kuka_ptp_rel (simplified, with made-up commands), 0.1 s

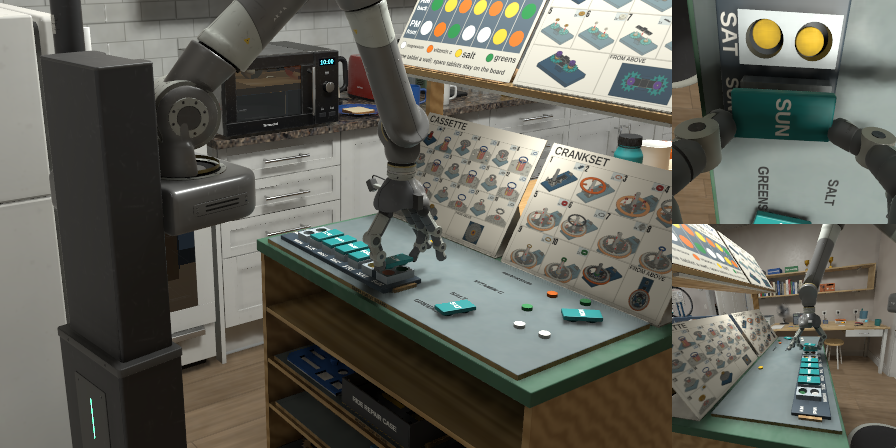R joints 22 38 5 120 -13 26 -9, 489 -129 75, -1 1 -100, 99 -15 -1, 67, tips 0 -48 175, 30 108 170, 0 43 175, -30 95 176. Torso joints 917. Base. Camera -734 -1243 702, 65 69 -32, 73 -68 0

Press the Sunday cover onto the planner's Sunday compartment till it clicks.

PTP_REL {A1 -0.08, A2 0.46, A3 -0.12, A4 -0.07, A5 0.07, A6 -0.47, A7 0.15}
GRIP(52.4)
